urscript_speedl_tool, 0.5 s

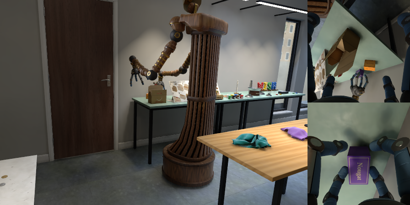R 91 493 3072, -7 100 -4, 15 5 99, 73, tips 0 -45 179, 45 0 179, 0 48 179, -48 0 179. L -161 280 2554, 28 94 20, -87 34 -36, 195, tips 0 110 179, 110 0 179, 0 -110 179, -110 0 179. Base. Camera 557, 1 20 98, 100 -3 0

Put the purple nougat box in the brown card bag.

speedl(in_tool([0.010, -0.017, -0.167, 0.00, 0.00, 0.00]), a=5) # right
rq_move(180) # right
set_thumb([0.000, 0.000, 0.000]) # right
set_index([0.000, 0.000, 0.000]) # right
set_middle([0.000, -0.004, -0.001]) # right
set_ring([0.006, 0.000, -0.001]) # right
speedl(in_tool([0.027, 0.051, 0.079, -0.10, -0.27, 0.94]), a=5) # left
rq_move(0) # left
set_thumb([0.000, 0.000, 0.000]) # left
set_index([0.000, 0.000, 0.000]) # left
set_middle([0.000, 0.000, 0.000]) # left
set_ring([0.000, 0.000, 0.000]) # left
set_base([0.000, 0.000, 0.000])
